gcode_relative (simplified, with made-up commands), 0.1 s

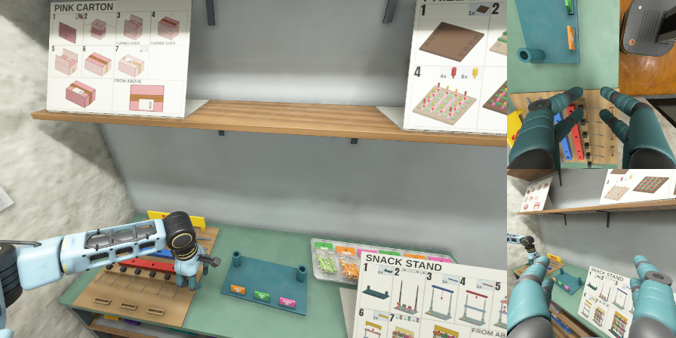R 330 -383 472, 74 67 -5, 67 -74 0, 112, tips 19 -66 131, 19 66 131, -19 66 131, -19 -66 131. L 414 310 171, 8 0 -100, -99 -8 -8, 23, tips 19 20 131, 19 -19 131, -19 -19 131, -19 20 131. Base. Head 20 32. Camera 134 24 775, 80 29 -53, 34 -94 0

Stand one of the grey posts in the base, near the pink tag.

T1 G91 G1 X0.0 Y0.4 Z0.1
T2 G91 G1 X0.0 Y0.3 Z-0.1 A0.0 B0.0 C0.0 S23.1
M100 (base) 4.3 16.5 0.0
